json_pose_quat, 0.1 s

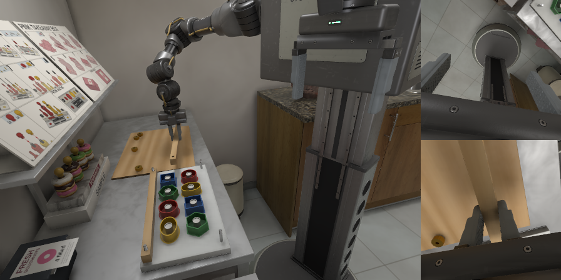R 282 -515 98, 0 0 -100, -83 56 0, 21. L 321 138 396, 0 0 -100, 0 -100 0, 110. Base. Camera 681 302 506, -52 -73 -44, -79 61 -8
{"right": {"position": [0.282, -0.515, 0.098], "rotation": [0.002, 0.472, -0.882, 0.002], "gripper": 0.021}, "left": {"position": [0.321, 0.138, 0.396], "rotation": [0.001, -1.000, 0.000, 0.000], "gripper": 0.110}, "base": [0.000, 0.000, 0.000]}

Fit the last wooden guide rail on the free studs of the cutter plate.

{"right": {"position": [0.306, -0.459, 0.099], "rotation": [0.000, 0.479, -0.878, -0.002], "gripper": 0.000}}
